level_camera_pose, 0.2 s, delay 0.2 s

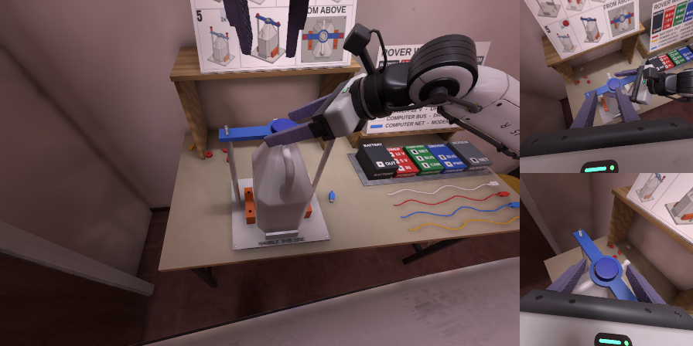R 53 279 350, -63 65 42, 56 1 83, 94. L 10 83 265, 8 81 58, 99 0 -14, 42. Base. Head -11 52. Camera 613, 0 78 62, 100 0 0
R513570337437565542556501583094 L503521316508581558599500486042 B500500500 E500500

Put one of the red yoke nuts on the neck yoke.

R515567337
